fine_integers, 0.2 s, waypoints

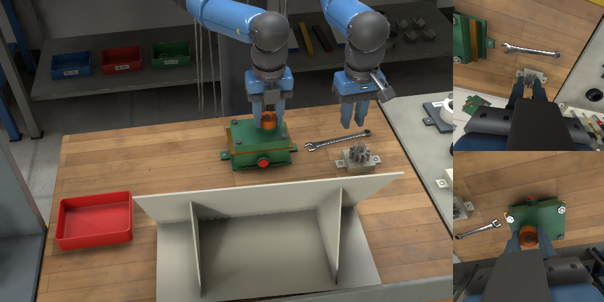R 501 35 104, 0 0 -100, 10 -99 0, 37. L 521 219 107, 0 0 -100, -19 98 0, 22. Base. Camera 1353 -45 839, -72 -1 -70, 2 100 -4
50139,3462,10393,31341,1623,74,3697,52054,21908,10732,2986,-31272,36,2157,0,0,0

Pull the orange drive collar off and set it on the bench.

50139,3462,13393,31326,1653,-10,2705,52030,21966,10766,3137,-31203,9,2157,26,-59,3
